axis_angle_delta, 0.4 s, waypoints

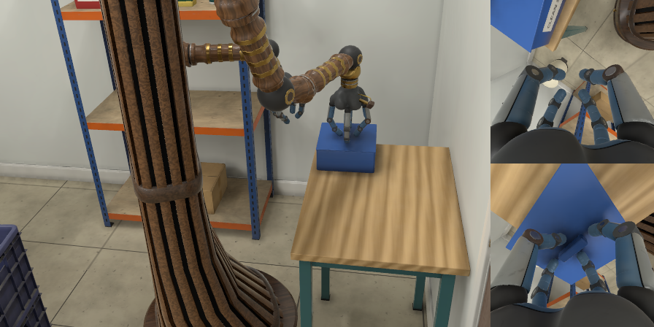R 557 127 109, 0 -1 -100, -90 43 0, 37, tips 0 -30 179, 54 0 179, 0 27 178, -59 0 179. L 388 304 128, 27 5 -96, -57 -79 -21, 45, tips 0 32 179, 32 0 179, 0 -32 179, -32 0 179. Base. Camera -151 -1576 1054, 16 85 -50, 97 -22 -7

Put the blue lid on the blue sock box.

right position: 0.0 0.0 1.1; gripper: 3.9; thumb: 0.0 0.0 0.0; index: 0.9 0.0 0.0; middle: 0.0 0.2 0.1; ring: -0.5 0.0 -0.1
left position: 0.0 0.0 0.0; rotation: 0.96 -0.01 0.27 0.3; gripper: 4.5; thumb: 0.0 0.0 0.0; index: 0.0 0.0 0.0; middle: 0.0 0.0 0.0; ring: 0.0 0.0 0.0
base: 0.0 0.0 0.0
